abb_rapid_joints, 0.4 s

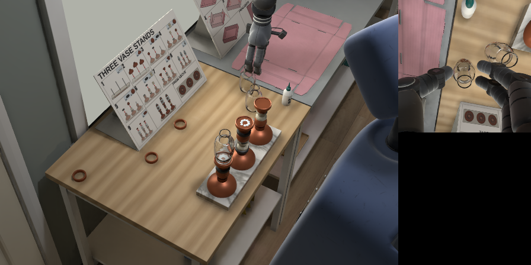R joints 104 54 -118 94 -73 9 12, 776 -461 144, -3 2 -100, -45 89 3, 40, tips 0 -32 176, 15 31 178, -15 31 178. Torso joints 771. Base. Camera -178 660 1399, 50 -45 -74, -66 -75 1
MoveAbsJ [104.2,53.6,-118.5,93.7,-72.9,8.9,12.3], vmax, fine, tool0;
g_MoveTo 40.2;
Set_thumb [0.0,-32.0,176.3];
Set_index [15.2,30.6,178.0];
Set_middle [-15.2,30.8,178.0];
Set_torso [771.4];
Set_base [0.0,0.0,0.0];

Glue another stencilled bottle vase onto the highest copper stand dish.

MoveAbsJ [101.7,50.3,-118.6,89.5,-70.6,9.0,11.9], vmax, fine, tool0;
g_MoveTo 36.8;
Set_thumb [0.0,-30.4,176.3];
Set_index [15.2,28.9,177.9];
Set_middle [-15.2,29.1,178.0];
Set_torso [770.2];
Set_base [0.0,0.0,-0.1];
